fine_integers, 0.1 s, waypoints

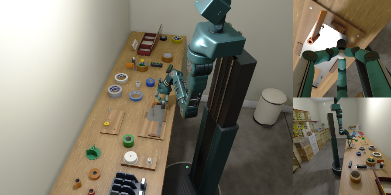R 126 -324 82, 0 1 -100, -90 44 1, 15, tips 0 -17 152, 12 7 151, -14 8 152. Base. Camera 620 936 1290, -21 -72 -66, -96 27 1
12591,-32447,8233,-16595,26660,106,1462,0,-1682,15202,1171,676,15125,-1428,825,15244,0,0,0

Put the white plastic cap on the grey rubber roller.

12569,-32443,8275,-16595,26662,104,1643,0,-1829,15203,1326,779,15129,-1453,810,15288,-26,0,-5
